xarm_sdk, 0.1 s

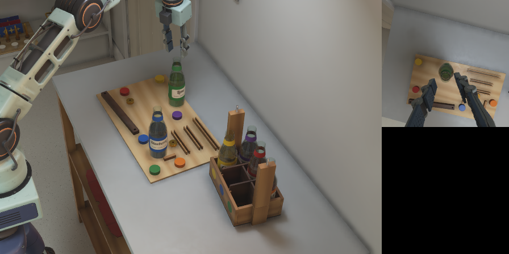R 646 338 242, 10 6 -99, 51 -86 0, 45. Base. Camera 35 -1055 1309, 32 66 -68, 91 -41 3
arm.set_servo_cartesian([645.7, 338.2, 242.4, 179.9, -6.8, 30.6])
arm.set_gripper_position(276)
base.move(0.0, 0.0, 0.0)

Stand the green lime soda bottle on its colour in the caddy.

arm.set_servo_cartesian([646.3, 337.9, 240.1, 180.0, -7.0, 30.6])
base.move(-0.1, 0.0, 0.0)
